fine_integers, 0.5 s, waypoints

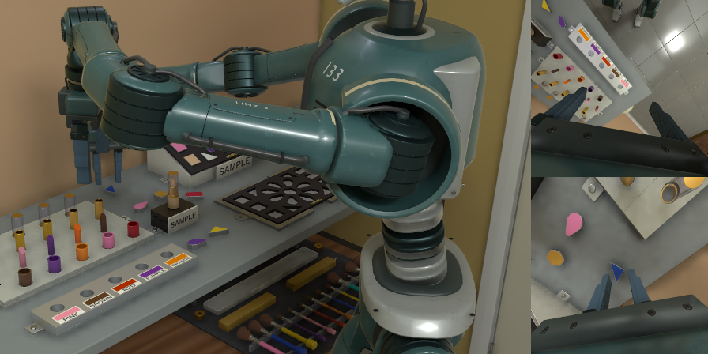R 573 -442 878, 0 1 -100, 92 39 1, 31. L 481 17 1125, 0 0 -100, 0 100 0, 110. Base. Camera 158 1231 1672, 4 -91 -42, -100 -6 3
57333,-44227,87796,-17399,-26127,-132,3087,48085,1682,112484,-23,31413,-3,11000,0,0,0

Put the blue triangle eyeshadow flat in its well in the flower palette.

57204,-44050,86377,-17276,-26210,-179,3087,48064,1670,112492,-22,31413,-3,11000,-102,-27,-8
